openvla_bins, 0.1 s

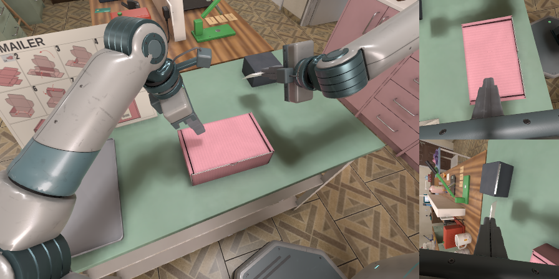R 169 -199 603, -25 -31 91, 17 92 36, 0. L -27 -28 522, 31 43 85, 31 80 -52, 0. Base. Camera 552, 0 -58 -82

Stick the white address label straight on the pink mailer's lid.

120 142 119 127 128 127 0 128 128 128 128 128 128 0 128 128 128
